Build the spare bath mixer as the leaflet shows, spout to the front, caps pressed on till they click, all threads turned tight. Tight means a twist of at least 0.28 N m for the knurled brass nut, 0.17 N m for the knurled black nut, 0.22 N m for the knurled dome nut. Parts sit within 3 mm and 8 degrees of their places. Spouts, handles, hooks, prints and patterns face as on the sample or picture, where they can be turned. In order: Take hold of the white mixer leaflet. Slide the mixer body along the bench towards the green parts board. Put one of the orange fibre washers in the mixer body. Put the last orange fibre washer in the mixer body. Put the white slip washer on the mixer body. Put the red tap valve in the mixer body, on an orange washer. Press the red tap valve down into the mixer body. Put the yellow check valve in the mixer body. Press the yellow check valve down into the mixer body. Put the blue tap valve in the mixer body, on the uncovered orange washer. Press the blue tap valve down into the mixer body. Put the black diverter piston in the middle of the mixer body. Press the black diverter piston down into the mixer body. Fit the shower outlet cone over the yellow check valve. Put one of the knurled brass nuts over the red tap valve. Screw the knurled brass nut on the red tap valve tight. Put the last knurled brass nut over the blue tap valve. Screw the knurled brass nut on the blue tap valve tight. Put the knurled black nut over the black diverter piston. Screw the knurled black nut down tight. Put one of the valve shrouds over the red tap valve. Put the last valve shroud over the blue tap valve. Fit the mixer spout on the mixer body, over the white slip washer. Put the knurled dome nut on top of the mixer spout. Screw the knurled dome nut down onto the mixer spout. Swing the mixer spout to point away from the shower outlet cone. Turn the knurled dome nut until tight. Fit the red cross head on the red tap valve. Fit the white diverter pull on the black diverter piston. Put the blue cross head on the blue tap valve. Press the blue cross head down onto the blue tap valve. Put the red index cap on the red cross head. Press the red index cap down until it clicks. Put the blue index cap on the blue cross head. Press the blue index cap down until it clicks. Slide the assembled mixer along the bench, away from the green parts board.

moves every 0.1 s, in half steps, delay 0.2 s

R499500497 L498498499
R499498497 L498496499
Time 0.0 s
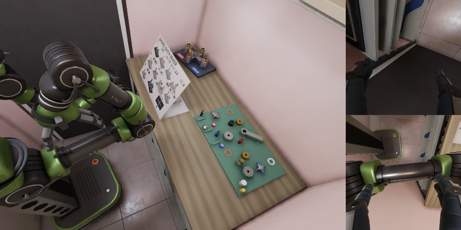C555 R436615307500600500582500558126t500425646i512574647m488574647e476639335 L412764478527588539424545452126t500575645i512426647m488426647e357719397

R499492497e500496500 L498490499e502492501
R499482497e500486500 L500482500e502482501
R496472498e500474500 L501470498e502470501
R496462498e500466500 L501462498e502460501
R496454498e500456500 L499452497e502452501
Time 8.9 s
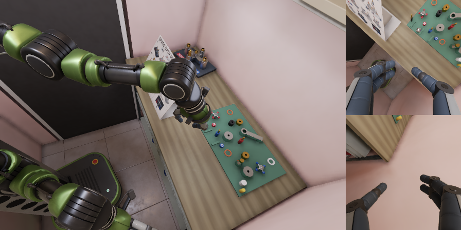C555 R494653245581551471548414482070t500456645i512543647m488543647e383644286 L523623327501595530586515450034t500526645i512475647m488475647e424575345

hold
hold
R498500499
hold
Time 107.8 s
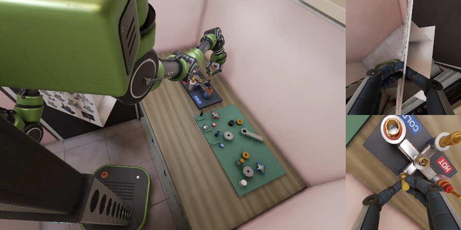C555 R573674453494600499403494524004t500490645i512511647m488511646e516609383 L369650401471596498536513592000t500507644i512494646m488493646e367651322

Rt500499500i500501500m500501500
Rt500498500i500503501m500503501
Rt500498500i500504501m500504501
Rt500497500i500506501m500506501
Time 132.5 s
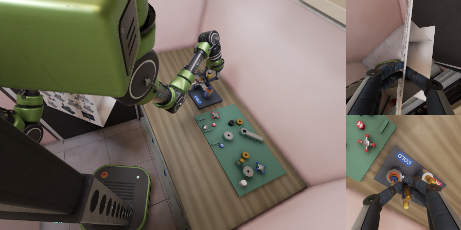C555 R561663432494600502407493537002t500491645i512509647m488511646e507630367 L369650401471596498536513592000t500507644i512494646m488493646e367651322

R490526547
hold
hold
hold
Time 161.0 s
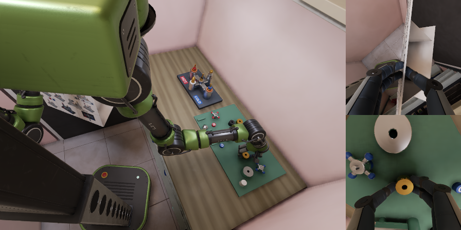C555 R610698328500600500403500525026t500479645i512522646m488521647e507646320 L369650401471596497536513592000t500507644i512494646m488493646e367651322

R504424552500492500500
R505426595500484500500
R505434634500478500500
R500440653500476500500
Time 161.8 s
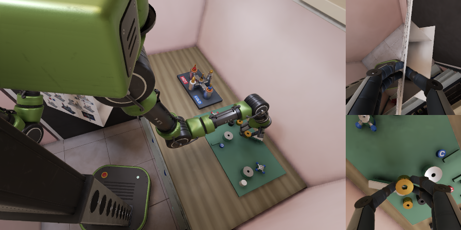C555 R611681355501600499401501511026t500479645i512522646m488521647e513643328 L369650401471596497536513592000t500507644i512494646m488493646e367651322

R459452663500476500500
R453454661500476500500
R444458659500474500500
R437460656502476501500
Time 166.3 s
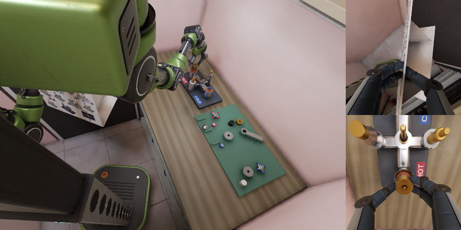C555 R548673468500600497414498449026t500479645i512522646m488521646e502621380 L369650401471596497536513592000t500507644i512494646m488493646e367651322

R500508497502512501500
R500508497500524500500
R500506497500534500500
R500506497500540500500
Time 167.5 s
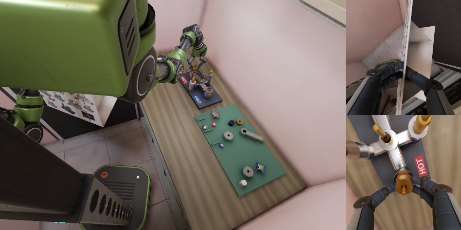C555 R549676468498600497402498480030t500476645i512523646m488523646e502615385 L369650401471596497536513592000t500507644i512494646m488493646e367651322

Rt500492500
Rt500494500
hold
R497496498t500495501i500504501m500504501
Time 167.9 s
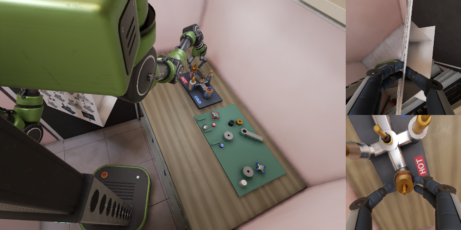C555 R549675468498600497402498480045t500469645i512531646m488531646e502615385 L369650401471596498536513592000t500507644i512494646m488493646e367651322

R488496496503500500500t500488501i500512501m500512501
R477496494t500496500i500504500m500504500
R470496491t500491500i500509500m500509500
R465494490503500500500t500496500i500504500m500504500
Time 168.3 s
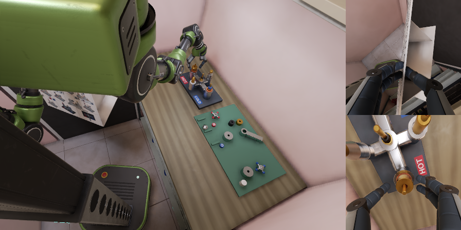C555 R548675468498600497402498480058t500462646i512537647m488537647e502616384 L369650401471596497536513592000t500507644i512494646m488493646e367651322

R463494490504502498500t500488500i500512500m500512500
R461496489t500497500i500504500m500504500
R463496490502500497500t500490500i500510500m500510500
R467496491t500484500i500515500m500515500
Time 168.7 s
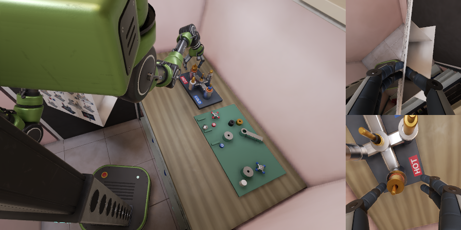C555 R543675467499600499402499481075t500453646i512546647m488546647e499620382 L369650401471596497536513592000t500507644i512494646m488493646e367651322

R473496493t500479499i500522499m500521499
R482496494t500482499i500519499m500518499
Rt500488498m500512499
R498498496t500498500m500505500
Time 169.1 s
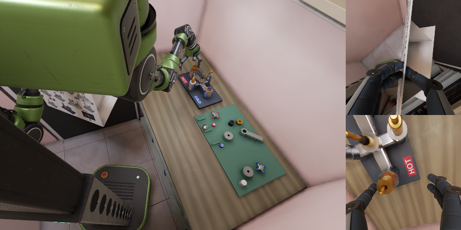C555 R538674466500600500402500481113t500433645i512563648m488562647e496623379 L369650401471596497536513592000t500507644i512494646m488493646e367651322

Rt500502501
Rt500503501
Rt500502501
hold
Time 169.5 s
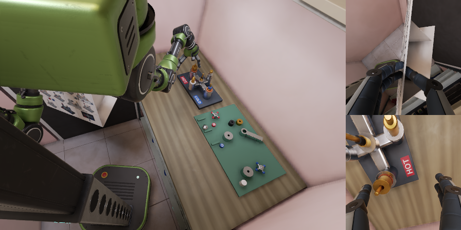C555 R537674466500600500402500481126t500423645i512574647m488574647e495624379 L369650401471596497536513592000t500507644i512494646m488493646e367651322

R493498485
R485498467502502501500
R471500452
R459500448
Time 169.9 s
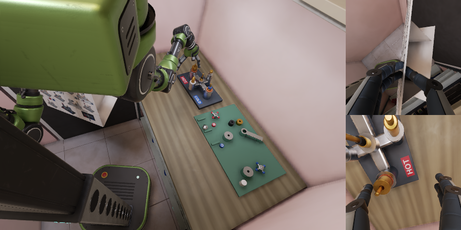C555 R536674465500600500402500481126t500425646i512574647m488574647e495625377 L369650401471596497536513592000t500507644i512494646m488493646e367651322

R447500464
R439498488t500503501
R444498516
R455498539
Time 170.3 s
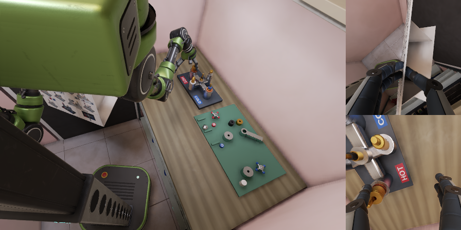C555 R531675458500600501402500482126t500424645i512574647m488574647e492631371 L369650401471596498536513592000t500507644i512494646m488493646e367651322

R474498553
R497498559500498500500t500499500
R521500552
R544498539t500498499
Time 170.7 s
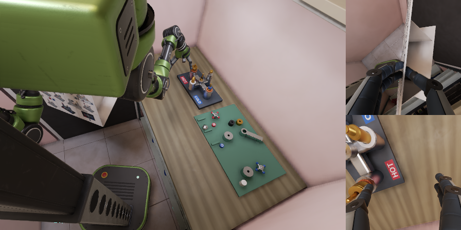C555 R523674463500600501402500482126t500426646i512574647m488574647e489629375 L369650401471596498536513592000t500507644i512494646m488493646e367651322

R554498514
R555498488
R545498466
R530500448t500498500
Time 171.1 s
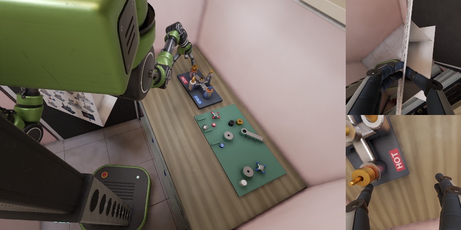C555 R528675471500600500402500481126t500426646i512574647m488574647e492621382 L369650401471596497536513592000t500507644i512494646m488493646e367651322

R511500437
R491500434t500503502
R470500446t500505502
R450500464t500506502
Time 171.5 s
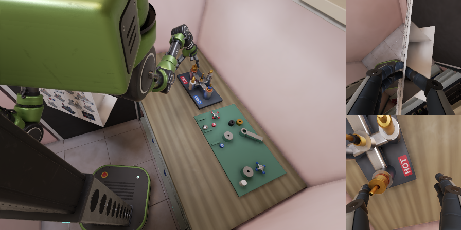C555 R535675465500600501402500480126t500420644i512574647m488574647e494626377 L369650401471596497536513592000t500507644i512494646m488493646e367651322

R441500492t500505502
R443498518
R458498538
R473498555
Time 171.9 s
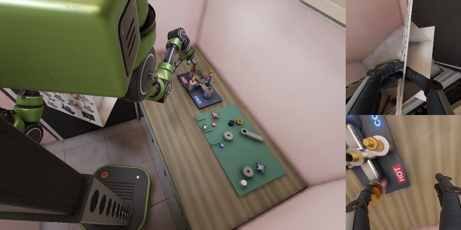C555 R529675458500600501402500481126t500426646i512574647m488574647e491632371 L369650401471596498536513592000t500507644i512494646m488493646e367651322

R500498559t500499499
R521498552t500498499
R540498536
R555498513t500497499
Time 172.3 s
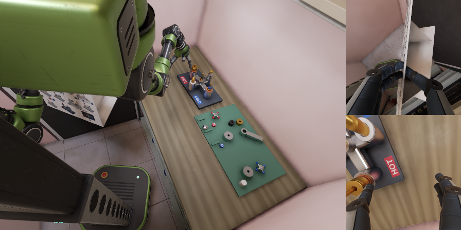C555 R523675466500600500402500481126t500427647i512574647m488574647e489627377 L369650401471596497536513592000t500507644i512494646m488493646e367651322

R554498487
R546498464
R529498447
R512500435
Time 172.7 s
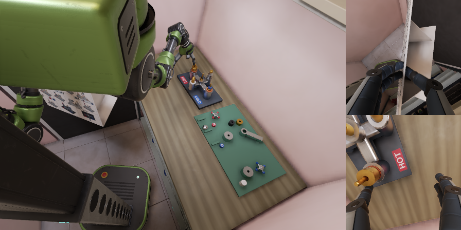C555 R531675470500600500402500481126t500426646i512574647m488574647e493621382 L369650401471596497536513592000t500507644i512494646m488493646e367651322

R490500436t500503501
R467500444t500505502
R450500464t500505502
R440500491t500505502
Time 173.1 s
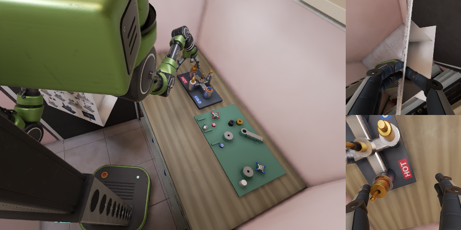C555 R535675462500600501402500481126t500421644i512574647m488574647e494628375 L369650401471596498536513592000t500507644i512494646m488493646e367651322

R457500501t500502501
R498498489
R536498484t500499500
R564498497t500499499
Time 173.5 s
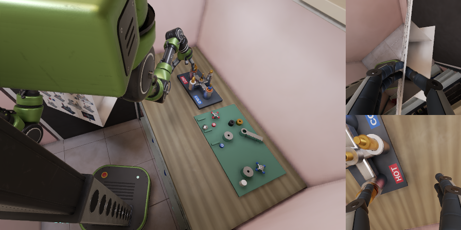C555 R526675458500600501402500481126t500427646i512574647m488574647e490632371 L369650401471596497536513592000t500507644i512494646m488493646e367651322

R561498524
R547498551
R525498555t500499500
R509496539
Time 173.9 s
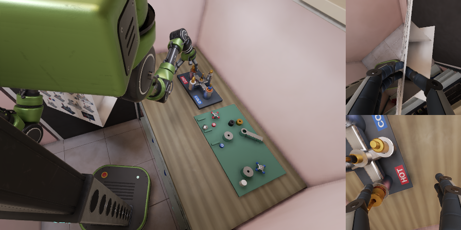C555 R535675459500600500402500481126t500426645i512574647m488574647e494628374 L369650401471596498536513592000t500507644i512494646m488493646e367651322

R501496516
hold
hold
hold
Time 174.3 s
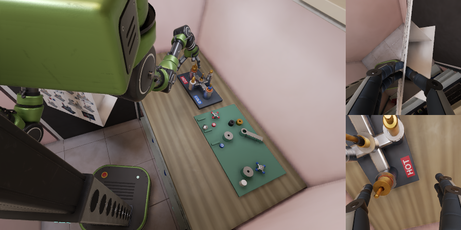C555 R537675466500600500402500481126t500425645i512574647m488574647e495624379 L369650401471596497536513592000t500507644i512494646m488493646e367651322

hold
hold
R488498479
R476496458
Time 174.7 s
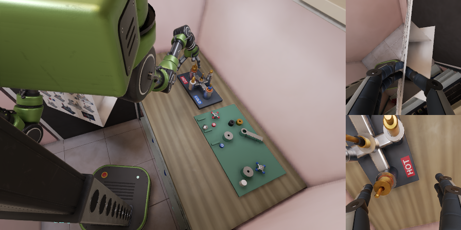C555 R537675466500600501402500481126t500425645i512574647m488574647e495624379 L369650401471596497536513592000t500507644i512494646m488493646e367651322

R461496448
R452496453
R443498476t500503501
R440500501t500504502
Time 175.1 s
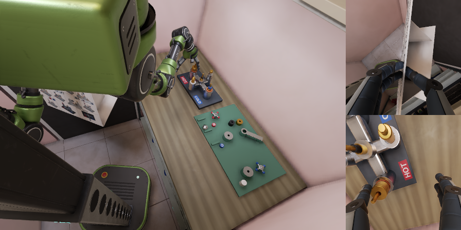C555 R534675461500600501402500481126t500422644i512574647m488574647e493629374 L369650401471596497536513592000t500507644i512494646m488493646e367651322

R449500527
R462498546
R484498560
R507500559
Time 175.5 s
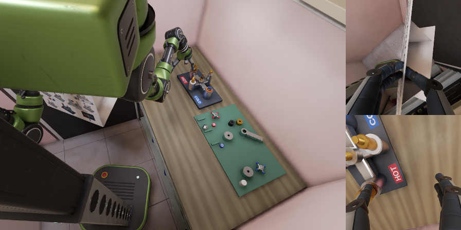C555 R526675459500600500402500482126t500425646i512574647m488574647e489631372 L369650401471596498536513592000t500507644i512494646m488493646e367651322

R530498547t500499499
R547496531500500500500
R554496504t500498499
R551498480
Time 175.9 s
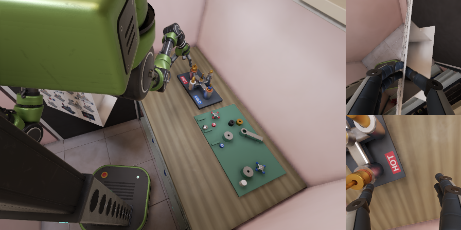C555 R525675469500600500402500481126t500427646i512574647m488574647e490624380 L369650401471596497536513592000t500507644i512494646m488493646e367651322

R539500459
R526500447
R506500437
R486500438
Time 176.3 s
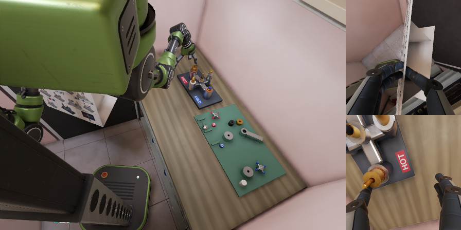C555 R534675468500600500402500481126t500422644i512574647m488574647e494624379 L369650401471596497536513592000t500507644i512494646m488493646e367651322

R465500450t500504502
R448500470t500505502
R441498497t500505502
R443498521
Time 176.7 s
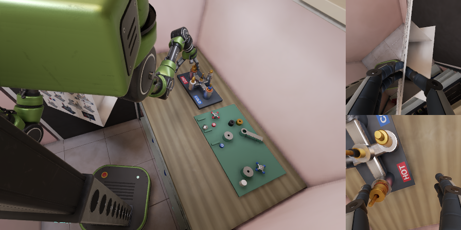C555 R533675459500600500402500481126t500422644i512574647m488574647e493630373 L369650401471596498536513592000t500507644i512494646m488493646e367651322

R459498540
R476498554
R501498557
R521498552t500498499
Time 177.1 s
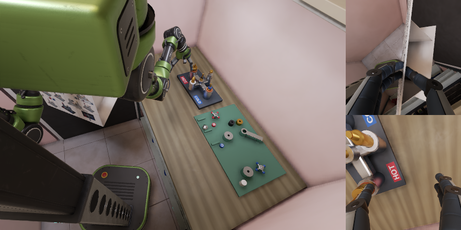C555 R524675461500600500402500482126t500427646i512574647m488574647e489630373 L369650401471596498536513592000t500507644i512494646m488493646e367651322

R541498535
R555498513
R555498485
R547498465
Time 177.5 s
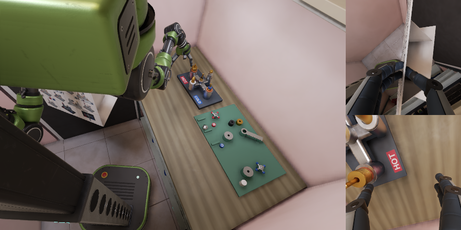C555 R526675470500600500402500481126t500426646i512574647m488574647e491622382 L369650401471596497536513592000t500507644i512494646m488493646e367651322

R530498448t500499500
R517498443
R511498468
R513500502t500504502 Li500524486m500523487
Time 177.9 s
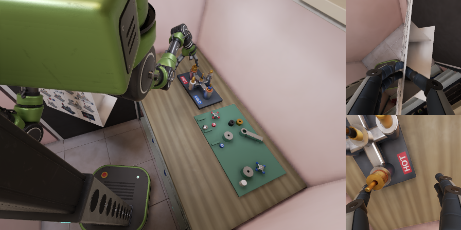C555 R534675467500600500402500481126t500423644i512574647m488574647e494623380 L369650401471596497536513592000t500507644i512494646m488493646e367651322

R512498518
hold
R502498504
Rt500500499
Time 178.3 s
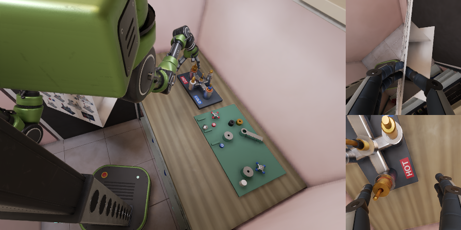C555 R537675465500600500402500481126t500425646i512574647m488574647e495624379 L369650401471596498536513592000t500507644i512494646m488493646e367651322

hold
Rt500499500
Rt500499500
hold
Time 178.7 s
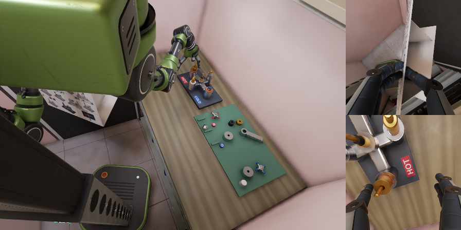C555 R537675466500600500402500481126t500426645i512574647m488574647e495623379 L369650401471596498536513592000t500507644i512494646m488493646e367651322

R494498488
R482498467
R466498451500498500500
R453496449
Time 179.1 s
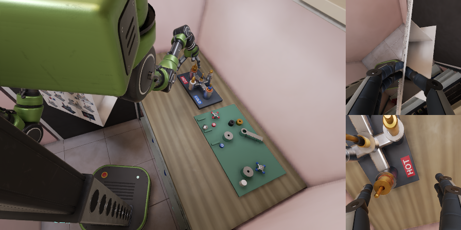C555 R537675466500600500402500481126t500425645i512574647m488574647e495624379 L369650401471596497536513592000t500507644i512494646m488493646e367651322

R444496465t500502501
R439498493t500504502
R442498522t500504502
R456500544t500503501
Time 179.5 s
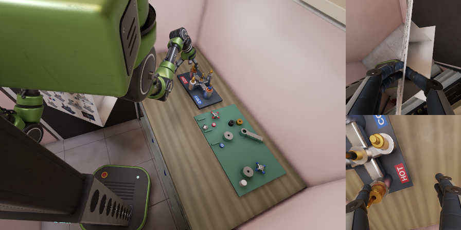C555 R531675458500600500402500481126t500422644i512574647m488574647e492631372 L369650401471596498536513592000t500507644i512494646m488493646e367651322

R477498560
R504498562
R529498548t500499500
R549496531t500497499
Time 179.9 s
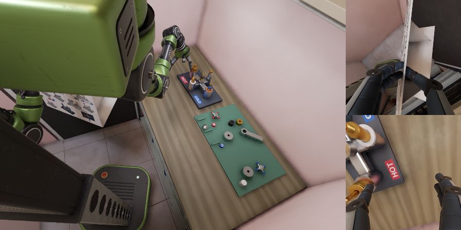C555 R523675464500600500402500481126t500427646i512574647m488574647e489628376 L369650401471596497536513592000t500507644i512494646m488493646e367651322

R556496504t500498499
R554496477
R540498455t500498499
R524500439t500498499
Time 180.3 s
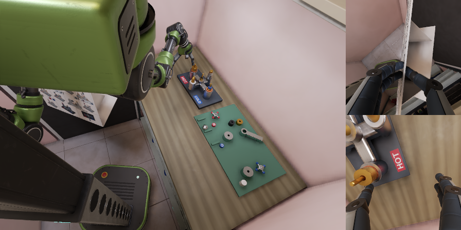C555 R529675471500600500402500480126t500427646i512574647m488574647e492621383 L369650401471596497536513592000t500507644i512494646m488493646e367651322

R501500434
R476500438t500503502
R456500456t500505502
R441500482t500505502
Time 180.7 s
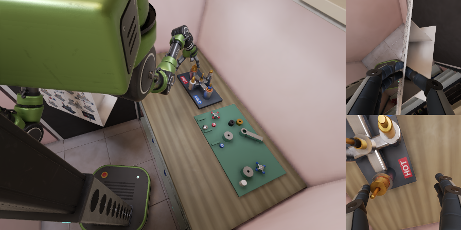C555 R535675463500600500402500480126t500421644i512574647m488574647e494627376 L369650401471596497536513592000t500507644i512494646m488493646e367651322

R440498511t500504502
R450498535
R467496553
R492496563
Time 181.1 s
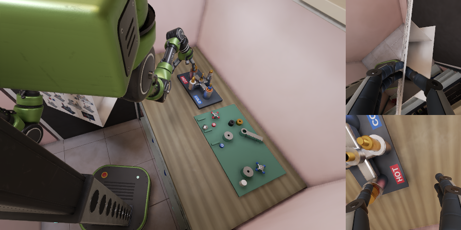C555 R526675459500600500402500481126t500426646i512574647m488574647e489630373 L369650401471596498536513592000t500507644i512494646m488493646e367651322

R514496562
R539498548t500501500
R554498521
R560500492t500498499
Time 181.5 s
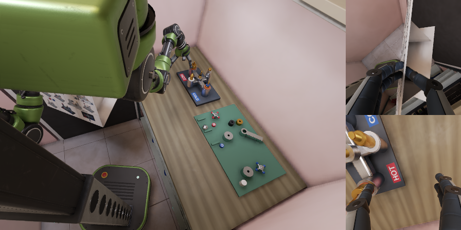C555 R524675467500600499402500482126t500427647i512574647m488574647e490624380 L369650401471596498536513592000t500507644i512494646m488493646e367651322

R555500465t500494498
R542500449t500490496
R516498440
R488498437t500498499
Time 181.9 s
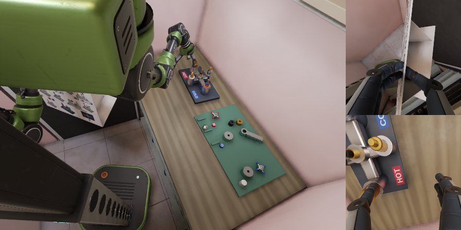C555 R533675468500600500402500481126t500428647i512574647m488574647e494624379 L369650401471596497536513592000t500507644i512494646m488493646e367651322

R465498450
R445498470
R440498498
R445500525t500501500
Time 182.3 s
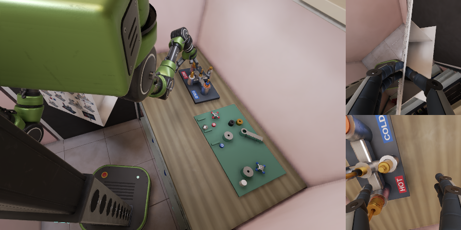C555 R532675459500600500402500481126t500424645i512574647m488574647e491631371 L369650401471596498536513592000t500507644i512494646m488493646e367651322

R463500545
R483500557
R507496559
R526496556
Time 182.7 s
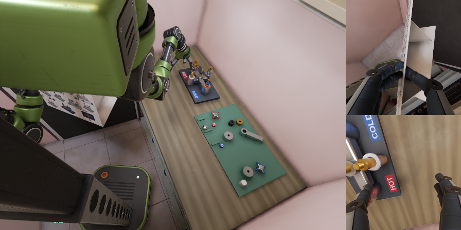C555 R524676462500600500402500481126t500425645i512574647m488574647e489630374 L369650401471596497536513592000t500507644i512494646m488493646e367651322

R545496540
R562498517
R565498488
R562500461t500492498
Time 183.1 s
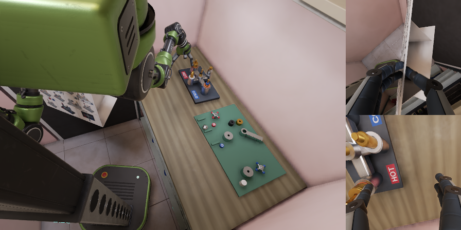C555 R527675471500600499402500481126t500427646i512574647m488574647e491621383 L369650401471596497536513592000t500507644i512494646m488493646e367651322

R546500454t500489497
R526498464t500492497
Rt500499499
Rt500502500
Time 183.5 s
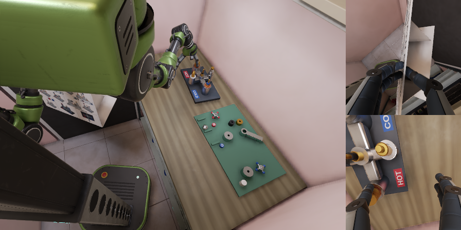C555 R536675468500600500402500481126t500425646i512574647m488574647e495622381 L369650401471596497536513592000t500507644i512494646m488493646e367651322

hold
hold
hold
hold
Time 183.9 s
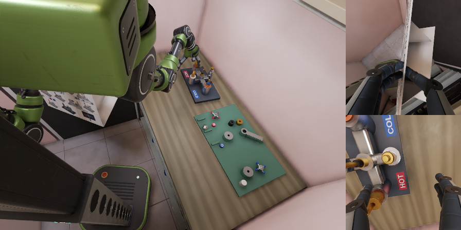C555 R537675466500600500402500481126t500425645i512574647m488574647e496623379 L369650401471596498536513592000t500507644i512494646m488493646e367651322

hold
hold
hold
hold
